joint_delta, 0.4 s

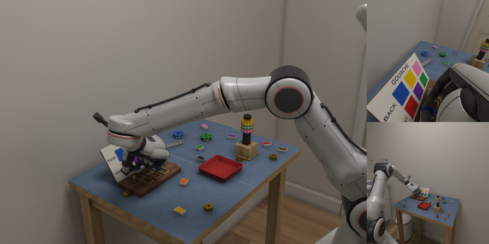R joints -40 30 82 -73 89 118, 673 284 47, 42 6 -91, 18 -98 2, 5, tips 24 46 155, 26 81 157, 9 64 89, -14 61 80, -31 59 73. Torso joints 340. Camera -341 874 739, 72 -56 -42, -62 -78 -3

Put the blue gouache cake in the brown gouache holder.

R501503499505497501495t500505498i501497498m500500501r499500501l500500500
